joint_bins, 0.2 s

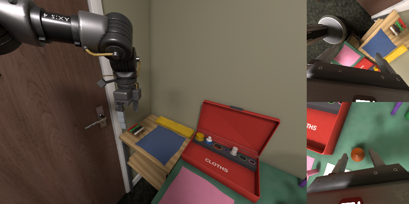R joints 96 85 -117 127 -40 -29 -67, 453 -461 53, 57 5 -82, 8 -100 0, 64. L joints 144 20 -123 102 -69 47 75, 484 190 363, 0 0 -100, 100 0 0, 110. Torso joints 686. Base. Camera 140 20 612, 87 20 -45, 22 -98 0

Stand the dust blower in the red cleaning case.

125 126 127 125 133 127 125 148 128 128 128 128 128 128 128 255 128 128 128 128
